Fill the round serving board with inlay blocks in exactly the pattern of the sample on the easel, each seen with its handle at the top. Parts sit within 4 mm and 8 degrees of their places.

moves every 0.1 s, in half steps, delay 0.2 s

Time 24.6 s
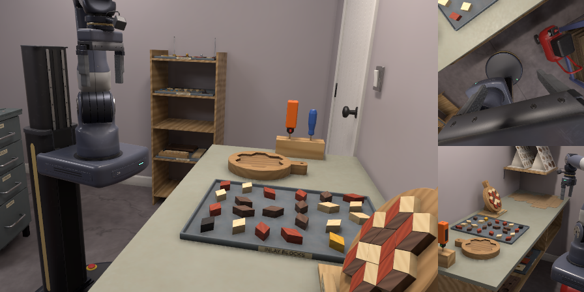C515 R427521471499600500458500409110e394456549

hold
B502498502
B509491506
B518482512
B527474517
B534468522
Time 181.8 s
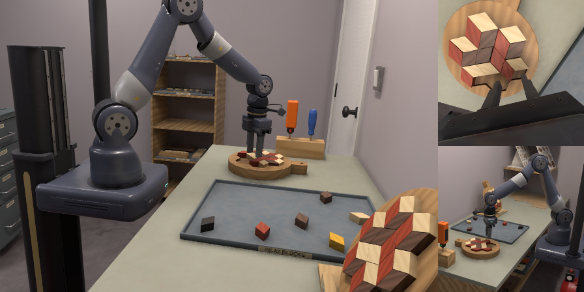C515 R536581522500600501539501408043e475468499

R520498414500536500500
R518500416498536501500
R518500416498536501500
R518500416500536500500
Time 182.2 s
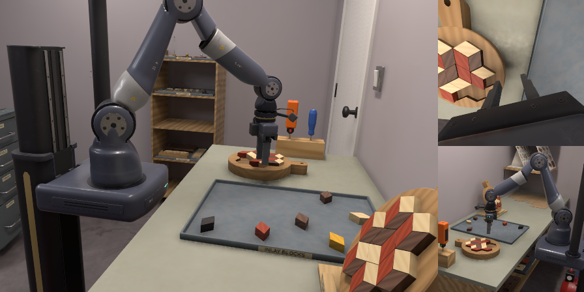C515 R540581506500600501516501401043e475468493

R519500413500536500500
R519498413499536498500
R516498417499536498500
R518498416498536501500
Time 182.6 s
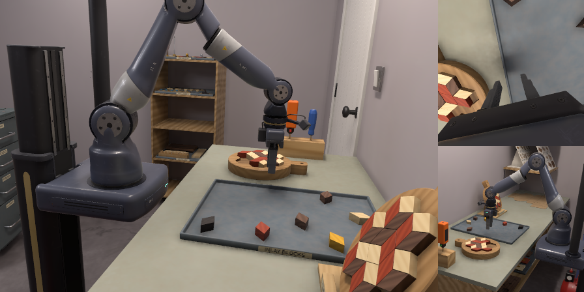C515 R544582485500600501485501401043e478469483

R518500416498536501500
R518500416500536500500
R518500416499536498500
R520502414499536498500
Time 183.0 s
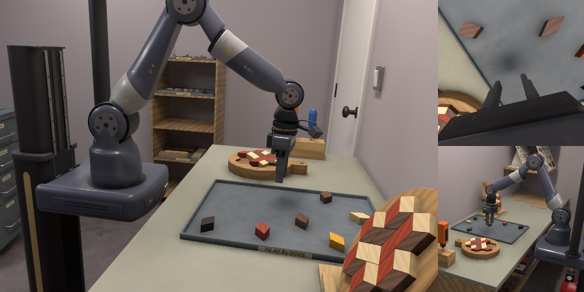C515 R548582466500600501458501409043e481471475

R518504416500536500500
R516508417500536500500
R515512428498534501500
R513514439498534501500
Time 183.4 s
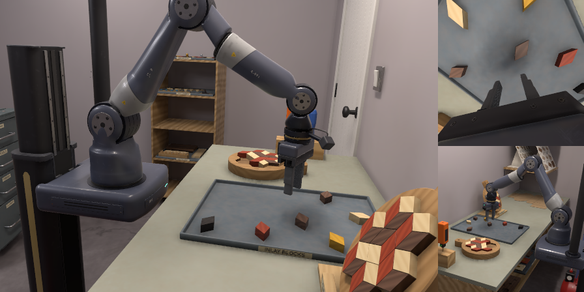C515 R552583447500600501435501424043e485475467

R510518456499532498500
R506520471499526498500
R501516484500518500500
R498510494500510500500
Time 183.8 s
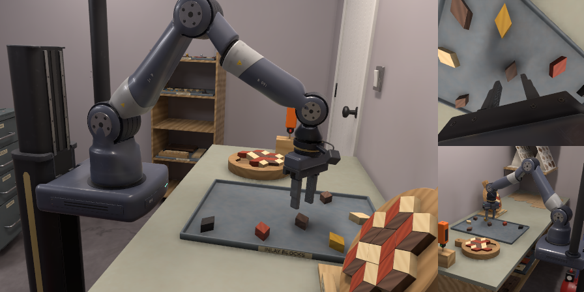C515 R554587437500600500419500441043e489479461

R499504498
hold
hold
hold
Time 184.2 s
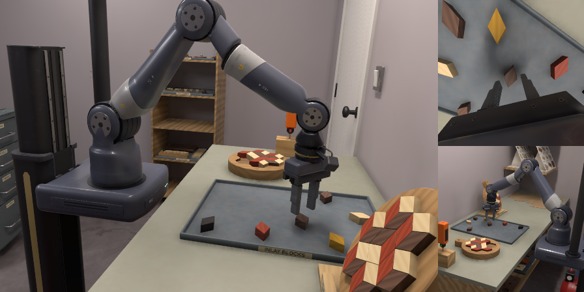C515 R554589436500600500416500445043e490480461

hold
hold
hold
R497498502
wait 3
R498514501
R498530501
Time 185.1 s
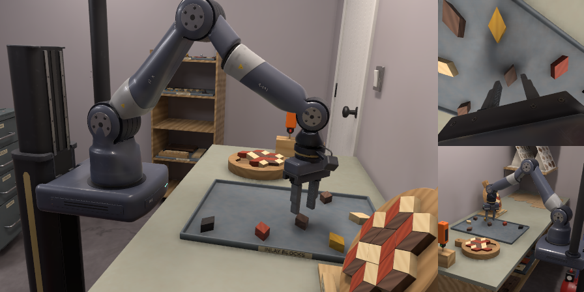C515 R554588437500600500416500445043e489480461

R497530500500498500500
R497518500
R497508500
hold
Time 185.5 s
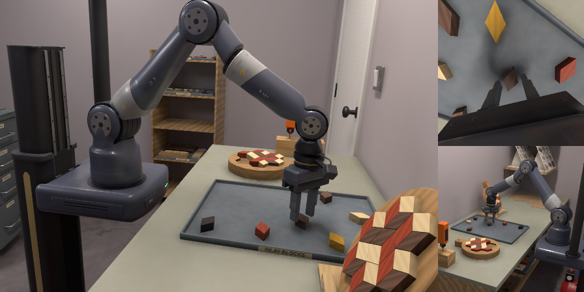C515 R554594437500600500417500444043e491482460

hold
R498498501500500500460
R498498501500500500460
R500500500500500500460
R499500498
R497498500
R497498500499500498460
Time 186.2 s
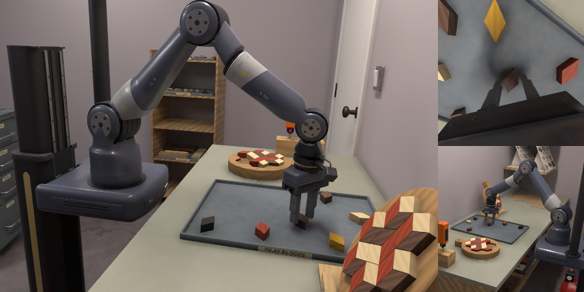C515 R554595437499600500417500444040e492483460

hold
hold
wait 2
R498484501
R498468501
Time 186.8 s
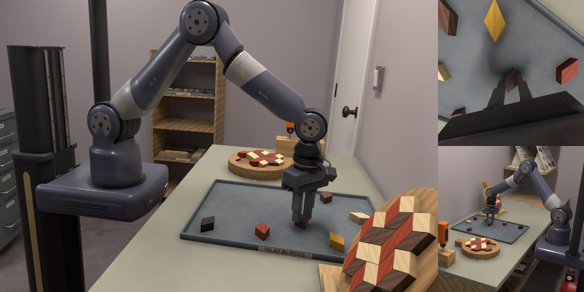C515 R554595437500600500417500444027e492483460

R496450505500496500500
R493442517501490502500
R485444548500484500500
R476458579500480500500
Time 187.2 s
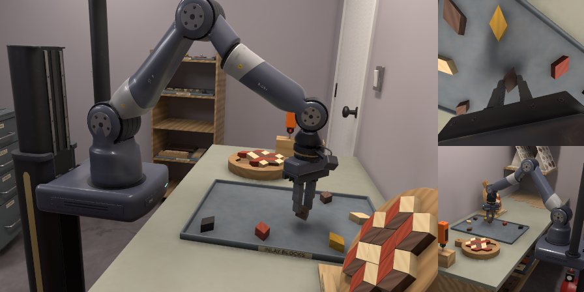C515 R554587438500600500418500442027e489480461

R472472599500480500500
R471486607501480502500
R469494608503480500500
R470498605502480499500
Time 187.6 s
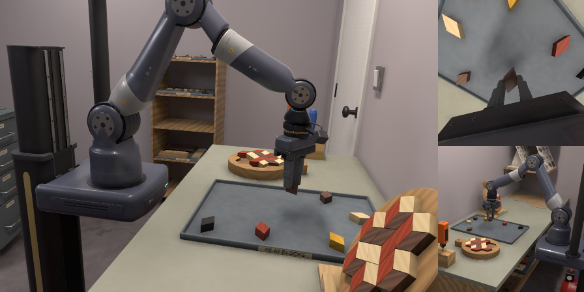C515 R550579455500600499427500431027e482472470

R468498607500480500500
R470498605501480502500
R471498607503480500500
R469500608502480499500
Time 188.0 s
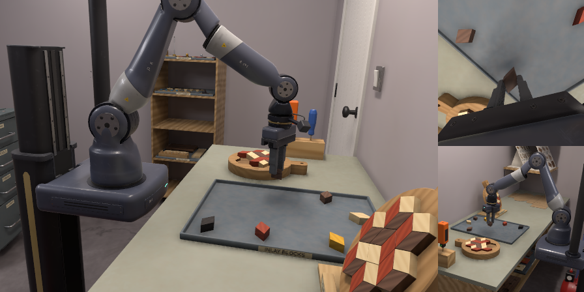C515 R543578482500600499440499420027e476467483

R469498608500480500500
R472498604501480502500
R472500604503480500500
R470500605503480500500
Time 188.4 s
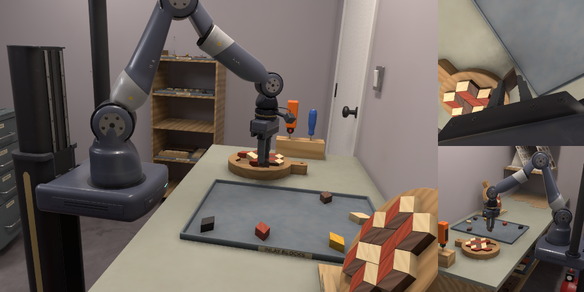C515 R538578503500600499452499413027e473466490

R470500605500480500500
R472500601500480500500
R473502593503480500500
R478502580503480500500
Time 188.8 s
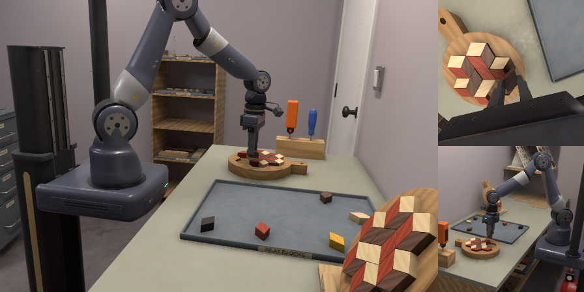C515 R531579530500600499468499405027e471467502

R483504562502482499500
R487506544500486500500
R491506526501490502500
R495506514
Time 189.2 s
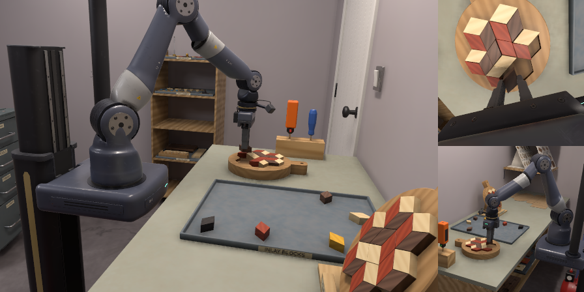C515 R528580543500600500479500402027e471468507

R498502504502498499500
R500500500
hold
hold
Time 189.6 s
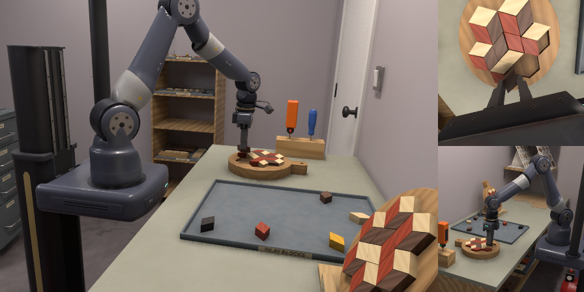C515 R527581546500600500483500401027e471469509

hold
hold
hold
R499498496
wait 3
R497504500
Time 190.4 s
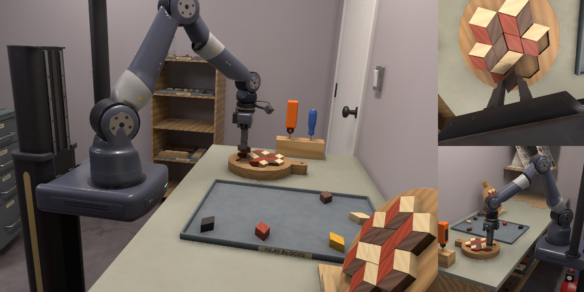C515 R528581546500600500483500401027e471469509

R497510500
R496514498
R498516497
R500514500
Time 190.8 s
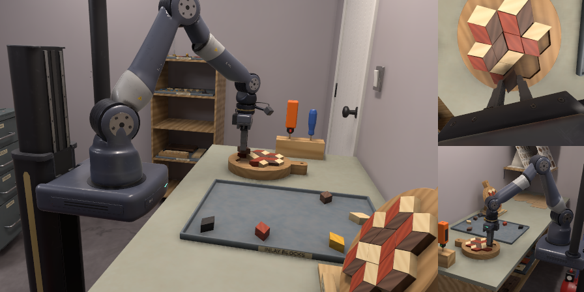C515 R527582546500600500483500402027e472470510

R501510502
R501510502
R499512498500500500510
R499508498500500500504
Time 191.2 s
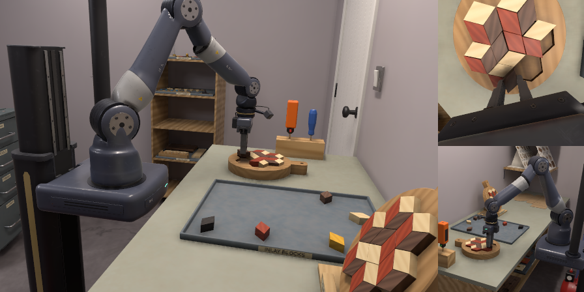C515 R528586546500600500483500402027e474471511

hold
R499498498
hold
hold
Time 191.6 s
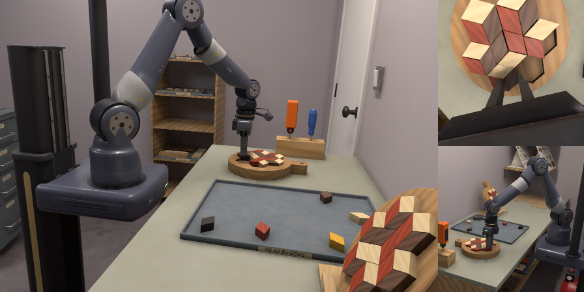C515 R528587546500600500483500402031e474472511

R500486497
R503474493500500500512
R513474473
R528482453
R543488432500498500500
R550492419
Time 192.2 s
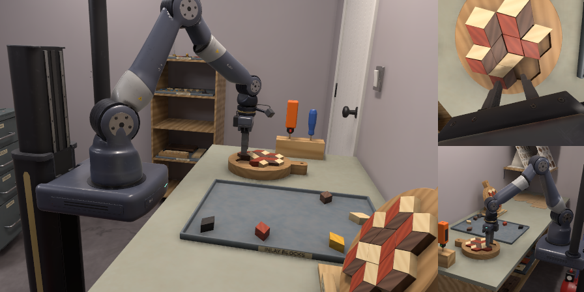C515 R530583543500600500483500401043e474470508

R554496414500498500500
R555498411500496500500
R556500410
R556500410499498498500
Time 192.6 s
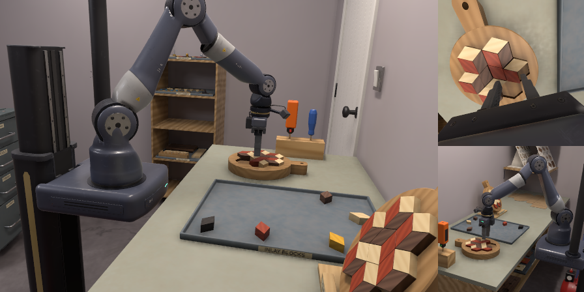C515 R539581528500600501484501401043e477470502

R556498410499498498500
R555498411499498498500
R555500411499498498500
R555500411500498500500
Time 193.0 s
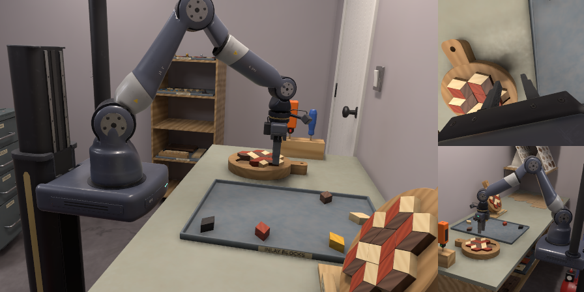C515 R552581508500600501486501401043e484473494

R555498411500496500500
R555498411
R555498411499498498500
R556500413499498498500
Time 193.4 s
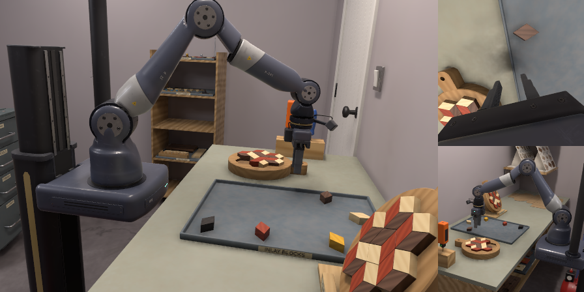C515 R564582488499600501488501401043e491478485

R556500413499498498500
R555500411499498498500
R555502411500498500500
R552506415500496500500
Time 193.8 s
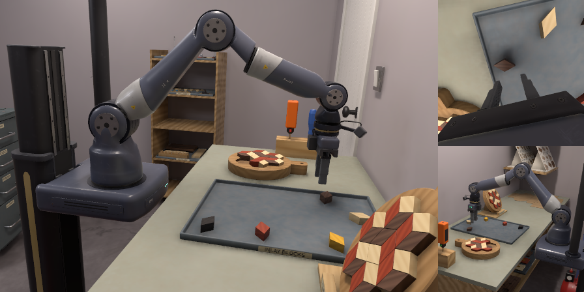C515 R576582469500600501490500401043e499487476

R547512425
R539514435499498498500
R529518452499498498500
R519520469
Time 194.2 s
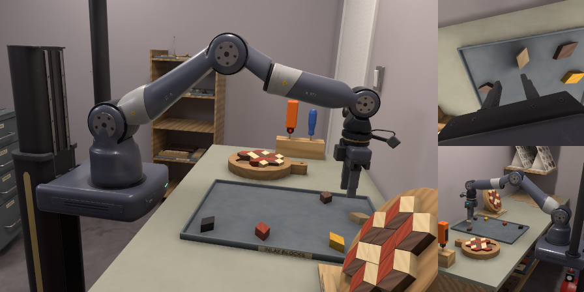C515 R589584448499600501492501400043e510504465

R510518483
R504512492
hold
hold
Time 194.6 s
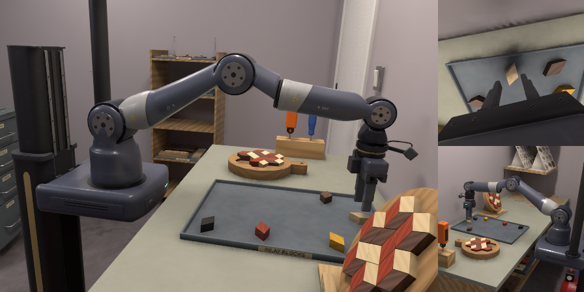C515 R592588442500600500493500400043e512511463

hold
hold
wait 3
R497498502
hold
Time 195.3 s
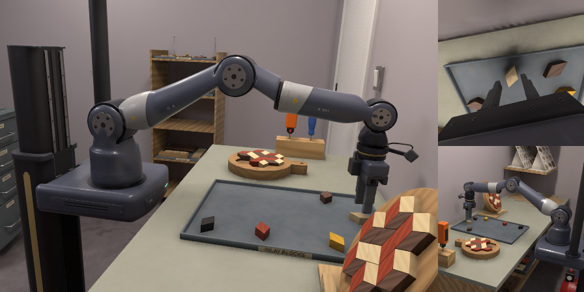C515 R593589442500600500493500400043e512511462

R498498501500498500500
R497500500
hold
R497500500
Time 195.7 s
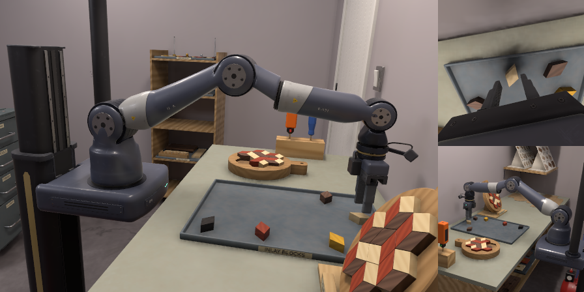C515 R593589442500600500494500400043e512511463

R498514497
R499528496
R499528496
R499520498
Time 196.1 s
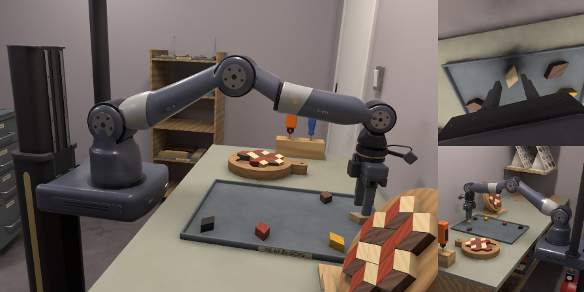C515 R593591442500600500494500400043e512511463

hold
hold
hold
R497498500500500500460
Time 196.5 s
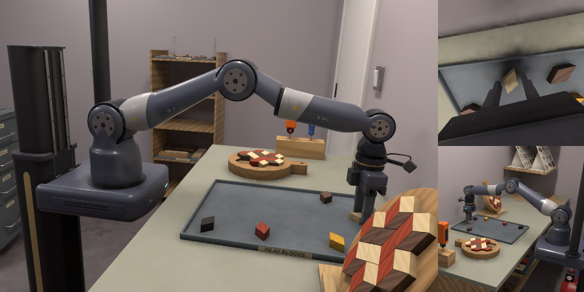C515 R593595442500600500494500400043e513514462

R497498500500500500460
R498498501500500500460
hold
hold
hold
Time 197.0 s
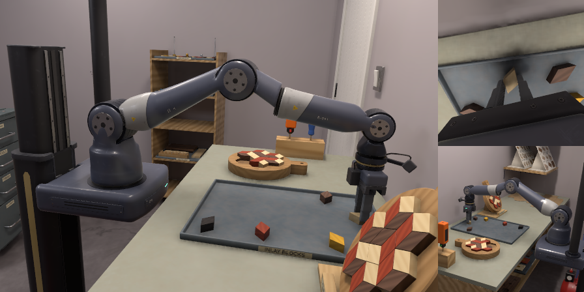C515 R593595442500600500494500400028e513514462

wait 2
R499484498
R497468500500502500500
R494450505500508500500
R488442514500514500500
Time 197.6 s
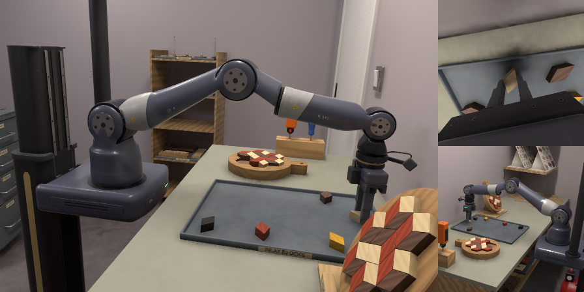C515 R593593442500600500494500400027e513513462

R469444539500522500500
R452454567500526500500
R440468585500528500500
R438484589500530500500
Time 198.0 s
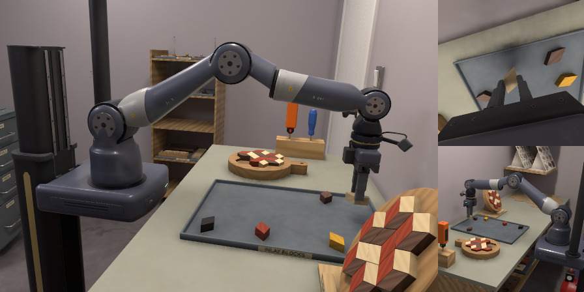C515 R589582448500600500481500402027e509504465

R437494587501530502500
R435496588501528502500
R435498591501528502500
R435498591500530500500
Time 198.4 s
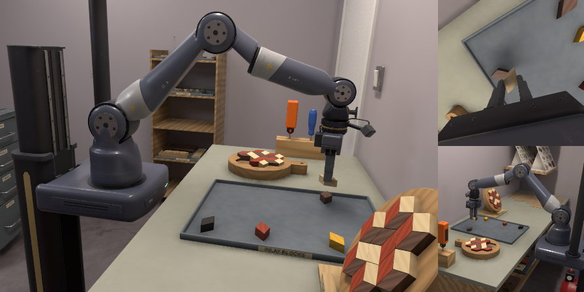C515 R576579467500600500460500408027e499487475

R437498587500528500500
R437498587503528500500
R437498590503528500500
R437498587501528502500
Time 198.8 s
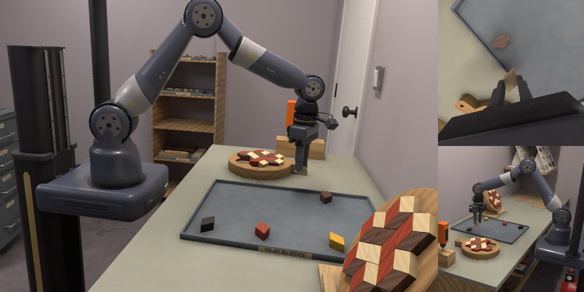C515 R561578490500600500438500421027e488475486

R435498588501528502500
R438498589500528500500
R437500587500530500500
R439500586501530502500
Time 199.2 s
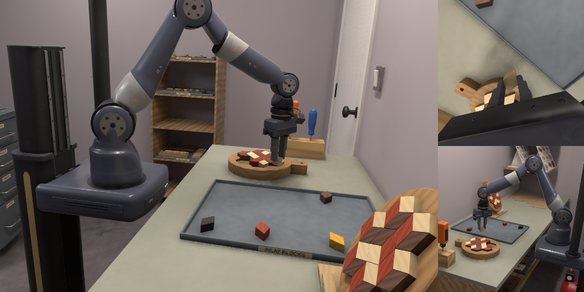C515 R549578508500600500425500434027e482471492

R443500578501528502500
R454504566501528502500
R465506550502524499500
R472506537502520499500
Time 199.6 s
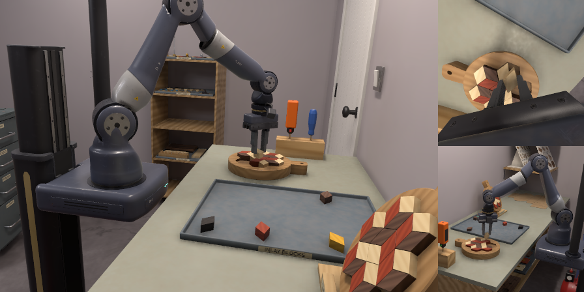C515 R537579526500600499412499452027e475469500

R481504521501514502500
R490504510501508502500
R495502504500504500500
hold
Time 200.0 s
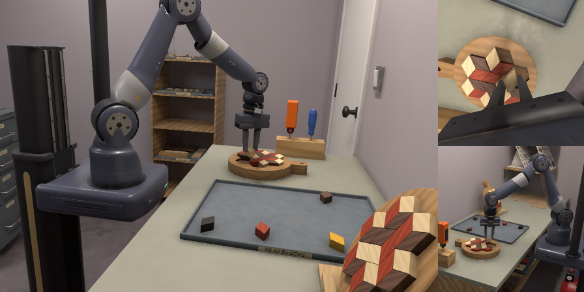C515 R532580534499600500407500464027e473468504

hold
R500500497
hold
hold
hold
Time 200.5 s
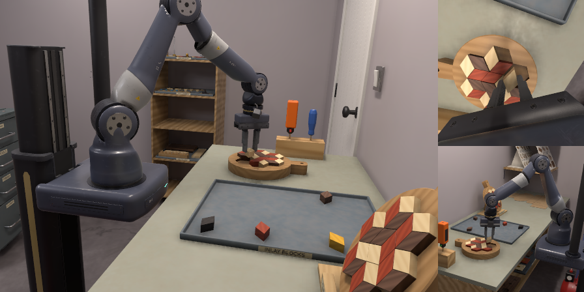C515 R532581534500600500406500465027e473468504

hold
hold
R498498497
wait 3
R499504498
R499510498
R499514498500502500500
R498516497
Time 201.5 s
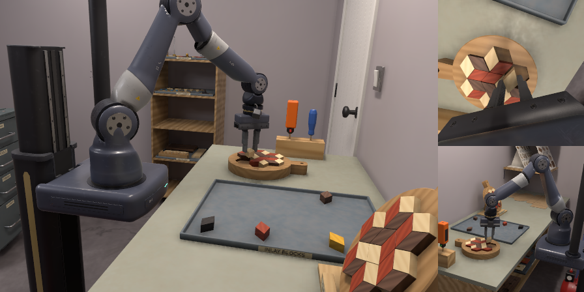C515 R532582534500600500406500465027e473469505

R500514497
R502510499
R502510499
R499510498502500499510
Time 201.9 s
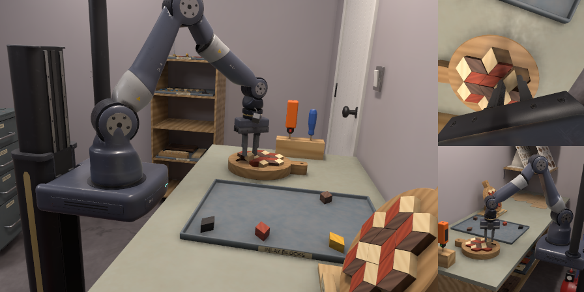C515 R532585534500600500406500466027e475470505

R499506498502500499504
hold
hold
hold
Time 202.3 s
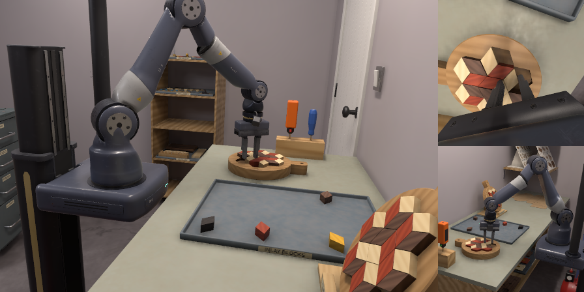C515 R532587534500600500406500466031e476471506

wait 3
R499486496
R501474492500500500512
R517474476500502500500
R534482455500504500500
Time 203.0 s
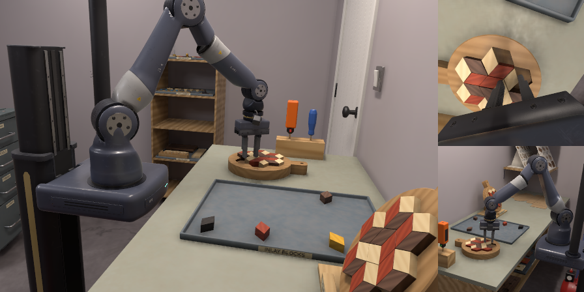C515 R532585534500600500406500466031e475470505

R550490437500506500500
R557494425500508500500
R564496417500508500500
R565498416500508500500
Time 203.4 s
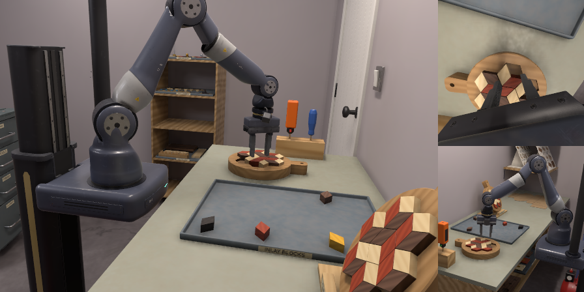C515 R543582521500600501404500470043e479471499

R566498418499508498500
R567498415499508498500
R565500416499508498500
R565500416500508500500
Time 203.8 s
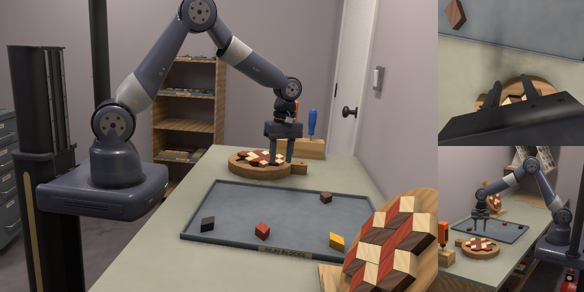C515 R557581503500600501403500476043e487475492

R565502416500510500500
R563506420499510498500
R556510427499508498500
R549514438499508498500
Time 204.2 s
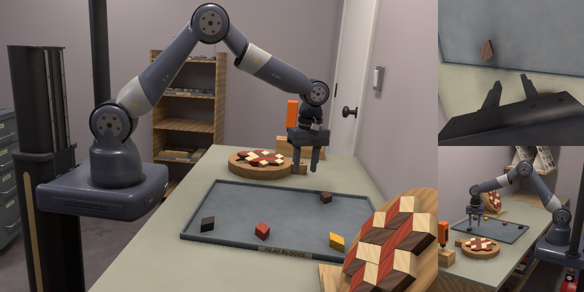C515 R571582484500600501401500483043e496483484

R535518453499508498500
R524520468499506498500
R512518482
R504514492500502500500
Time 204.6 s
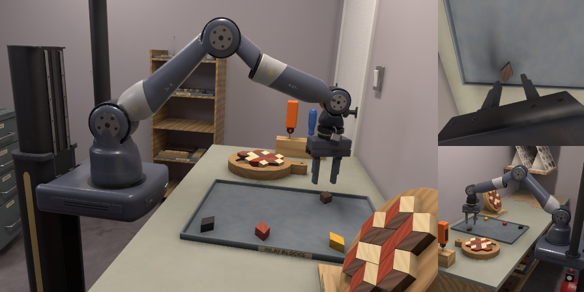C515 R579586474500600500401500488043e502490479

hold
hold
hold
hold
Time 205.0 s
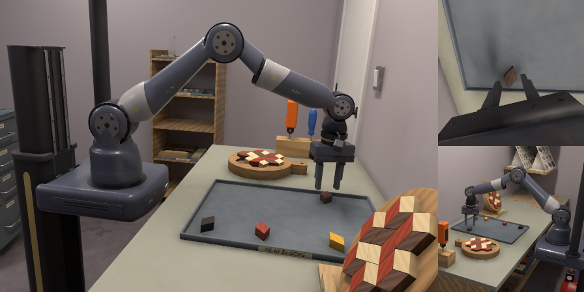C515 R580588473500600500401500489043e504492478

hold
hold
hold
R498498501
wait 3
R500514500
R501530502500498500500
R501530502
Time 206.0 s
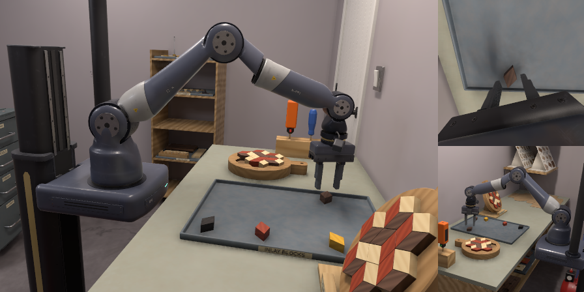C515 R580588473500600500401500489043e504492478

R500518500
R497508500
hold
hold
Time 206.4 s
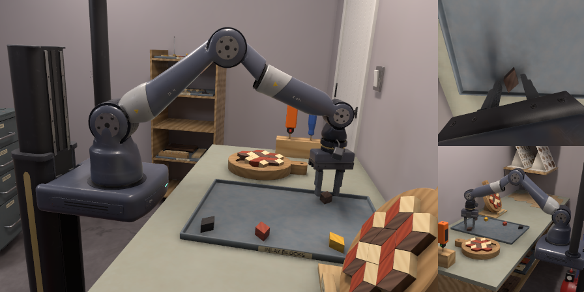C515 R581594473499600500401500489043e506495478

R500498500500500500460
R500498500500500500460
R497498500502500499461
hold
